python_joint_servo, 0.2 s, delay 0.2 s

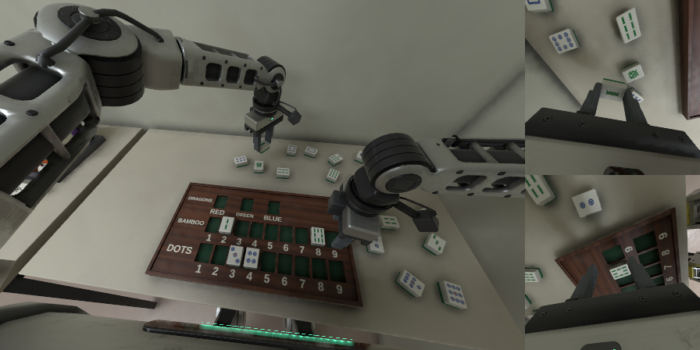R joints 84 49 -95 137 80 -86 11, 286 -146 70, 0 0 -100, -98 21 0, 56. L joints 100 4 -119 59 -72 72 -79, 553 43 76, 6 7 -100, -77 63 0, 39. Torso joints 372. Base. Head 5 50. Camera 117 7 441, 64 5 -77, 9 -100 0
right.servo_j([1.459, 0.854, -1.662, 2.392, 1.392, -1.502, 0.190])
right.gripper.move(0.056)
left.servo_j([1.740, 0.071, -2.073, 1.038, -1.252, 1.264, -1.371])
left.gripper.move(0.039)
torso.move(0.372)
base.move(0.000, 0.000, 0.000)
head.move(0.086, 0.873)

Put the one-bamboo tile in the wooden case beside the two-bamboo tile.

right.servo_j([1.459, 1.204, -1.655, 2.424, 1.399, -1.480, 0.037])
left.servo_j([1.910, 0.285, -2.157, 1.598, -1.296, 1.154, -0.881])
left.gripper.move(0.030)
head.move(0.085, 0.871)
